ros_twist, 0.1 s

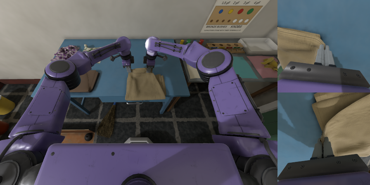R 631 -72 873, 0 5 -100, -100 0 0, 8. L 631 69 873, 0 -9 -100, 100 0 0, 4. Base. Head 0 60. Camera 117 0 1435, 50 0 -87, 0 -100 0

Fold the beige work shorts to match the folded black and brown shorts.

right_twist: {linear: {x: 0.002, y: 0.001, z: -0.004}, angular: {x: 0.00, y: 0.00, z: 0.00}}
right_gripper: {position: 0.004}
left_twist: {linear: {x: 0.003, y: 0.001, z: 0.000}, angular: {x: 0.00, y: 0.00, z: 0.00}}
left_gripper: {position: 0.001}
cmd_vel: {linear: {x: 0.000, y: 0.000}, angular: {z: 0.00}}
head: {pan: 0.00, tilt: 0.00}
